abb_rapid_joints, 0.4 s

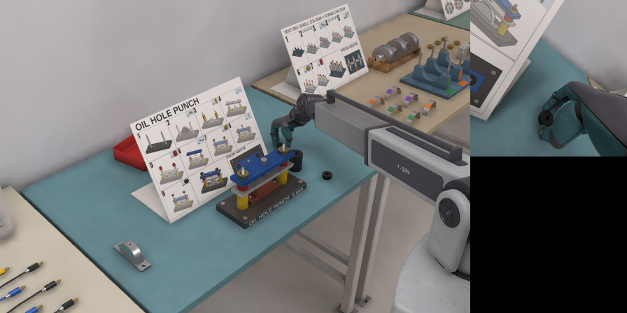R joints 30 76 265 14 -41 -22, 784 -382 838, 0 1 -100, 96 -27 0, 28, tips 14 25 122, 24 67 123, 6 69 123, -8 28 65, -17 31 57. Torso joints 714. Base. Camera -96 909 1858, 53 -63 -57, -77 -64 0
MoveAbsJ [30.5,76.4,264.7,13.8,-41.4,-22.1], vmax, fine, tool0;
g_MoveTo 27.8;
Set_thumb [13.6,25.4,122.0];
Set_index [23.8,67.4,122.5];
Set_middle [5.9,69.0,123.2];
Set_ring [-7.9,28.4,65.4];
Set_little [-17.2,31.0,56.7];
Set_torso [713.9];
Set_base [0.0,0.0,0.0];

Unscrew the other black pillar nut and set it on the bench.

MoveAbsJ [30.6,78.9,259.0,13.6,-44.0,-22.1], vmax, fine, tool0;
g_MoveTo 42.0;
Set_thumb [14.5,17.9,122.0];
Set_index [23.9,76.7,122.6];
Set_middle [5.9,76.8,123.2];
Set_ring [-7.6,27.9,68.9];
Set_little [-17.2,31.0,61.3];
Set_base [-0.1,0.0,0.0];
